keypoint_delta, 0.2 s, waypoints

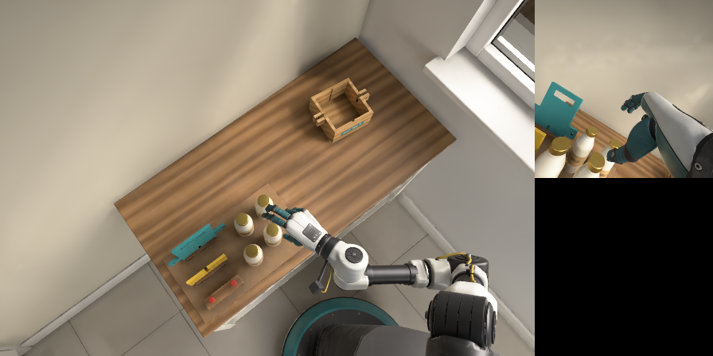R 7 1129 241, -57 75 34, -54 -65 54, 80, tips 15 -2 124, 24 92 126, 6 96 125, -10 40 66, -21 39 60. Base. Camera 2170, -2 95 31, 100 2 0

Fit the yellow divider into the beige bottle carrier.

R450504503492490451511542452t500512500i500489500m500488500r500500500l500500500 B500500500
